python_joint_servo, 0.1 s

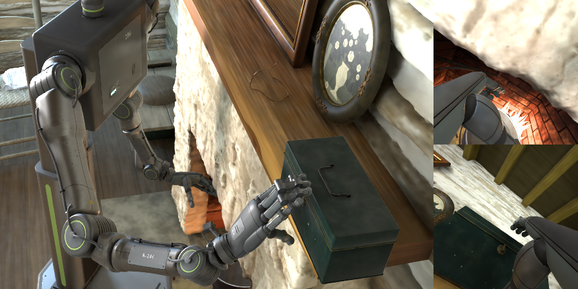R joints 40 48 67 -16 38 79, 809 -474 1488, 82 57 0, 0 0 100, 114, tips 18 -36 134, 25 145 134, 5 145 135, -15 146 131, -35 142 107. L joints -15 1 39 5 48 76, 329 279 661, 80 -47 -36, -50 -86 0, 114, tips 18 13 147, 25 -124 148, 5 -124 149, -15 -125 145, -33 -123 122. Torso joints 932. Camera 917 -1396 2388, -25 74 -63, 93 37 7
right.servo_j([0.693, 0.842, 1.172, -0.274, 0.656, 1.385])
right.gripper.move(0.114)
right.move_thumb(0.018, -0.036, 0.134)
right.move_index(0.025, 0.145, 0.134)
right.move_middle(0.005, 0.145, 0.135)
right.move_ring(-0.015, 0.146, 0.131)
right.move_little(-0.035, 0.142, 0.107)
left.servo_j([-0.259, 0.020, 0.677, 0.091, 0.838, 1.332])
left.gripper.move(0.114)
left.move_thumb(0.018, 0.013, 0.147)
left.move_index(0.025, -0.124, 0.148)
left.move_middle(0.005, -0.124, 0.149)
left.move_ring(-0.015, -0.125, 0.145)
left.move_little(-0.033, -0.123, 0.122)
torso.move(0.932)

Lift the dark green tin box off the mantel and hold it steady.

right.servo_j([0.725, 0.816, 1.140, -0.313, 0.659, 1.393])
right.move_thumb(0.018, -0.036, 0.133)
right.move_middle(0.005, 0.145, 0.136)
right.move_little(-0.035, 0.143, 0.106)
left.servo_j([-0.260, 0.020, 0.679, 0.090, 0.839, 1.332])
